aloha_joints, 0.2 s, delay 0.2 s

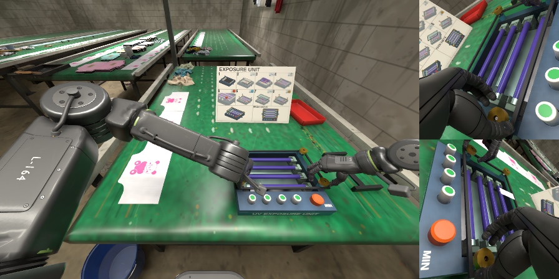R joints 90 99 -92 119 112 -59 -41, 383 -360 72, 0 0 -100, 58 82 0, 38, tips 6 10 104, 20 60 105, 5 61 105, -8 34 55, -18 33 50. L joints 105 10 -104 119 59 -65 85, 392 -109 73, 0 0 -100, -82 58 0, 36, tips 21 -11 105, 20 -60 105, 5 -60 105, -8 -34 55, -18 -33 50. Torso joints 598. Base. Head 0 42. Camera 135 -5 476, 74 0 -67, 0 -100 0
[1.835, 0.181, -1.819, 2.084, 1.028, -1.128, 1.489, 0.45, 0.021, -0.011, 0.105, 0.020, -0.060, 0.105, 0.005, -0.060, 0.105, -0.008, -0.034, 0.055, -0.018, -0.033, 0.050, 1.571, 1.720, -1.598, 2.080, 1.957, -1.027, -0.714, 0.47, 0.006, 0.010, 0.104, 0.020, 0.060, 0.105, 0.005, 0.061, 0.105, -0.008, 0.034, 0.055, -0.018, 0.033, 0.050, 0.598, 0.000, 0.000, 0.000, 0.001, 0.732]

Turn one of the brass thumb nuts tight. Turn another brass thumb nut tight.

[1.853, 0.217, -1.828, 2.186, 1.003, -1.157, 1.552, 0.35, 0.012, -0.020, 0.105, 0.020, -0.060, 0.105, 0.005, -0.060, 0.105, -0.008, -0.034, 0.056, -0.018, -0.033, 0.050, 1.622, 1.792, -1.644, 2.064, 1.999, -1.072, -0.802, 0.36, 0.014, 0.019, 0.104, 0.020, 0.061, 0.105, 0.005, 0.061, 0.106, -0.008, 0.034, 0.055, -0.018, 0.033, 0.050, 0.598, 0.000, 0.000, 0.001, -0.002, 0.732]
